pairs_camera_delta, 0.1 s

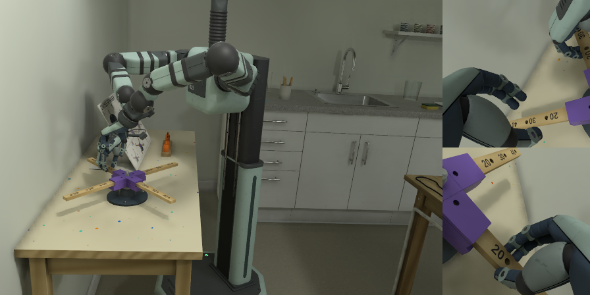R -403 71 1421, -10 94 33, -66 19 -73, 16, tips 13 24 104, 21 53 106, 5 53 105, -9 36 47. L -341 15 1262, -7 95 31, 98 12 -15, 34, tips 12 -16 104, 20 -63 106, 5 -63 105, -8 -34 56. Base. Camera 620, 7 -95 -31

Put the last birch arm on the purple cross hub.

R: position x=+2 y=+0 z=-1 rotation rx=+0.0 ry=+0.0 rz=-0.1 grip=-14 thumb thumb_x=+1 thumb_y=+6 thumb_z=-2 index index_x=-1 index_y=-3 index_z=-1 middle middle_x=+0 middle_y=-3 middle_z=-1 ring ring_x=+0 ring_y=-1 ring_z=+0 | L: position x=+1 y=+0 z=+0 rotation rx=+0.0 ry=+0.0 rz=+0.0 grip=+1 thumb thumb_x=+0 thumb_y=+0 thumb_z=+0 index index_x=+0 index_y=+0 index_z=+0 middle middle_x=+0 middle_y=+0 middle_z=+0 ring ring_x=+0 ring_y=+0 ring_z=-1 | base forward=+0 left=+0 turn_left=+0.0
